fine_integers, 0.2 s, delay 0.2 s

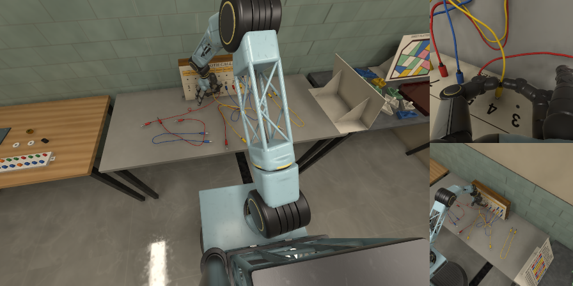R 830 87 77, 19 -28 -94, -17 94 -31, 4, tips 0 -17 157, 30 114 166, 0 10 159, -30 113 166. Base. Camera 8 193 781, 52 -8 -85, -14 -99 0
83037,8693,7708,-2943,29272,-4446,396,0,-1682,15728,3034,11359,16584,0,1044,15932,-3035,11298,16617,0,0,0

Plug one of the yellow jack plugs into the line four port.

83612,8682,7688,-2799,29298,-4462,0,0,-230,14889,3034,10026,17419,0,-1179,14516,-3034,9978,17438,3,0,3
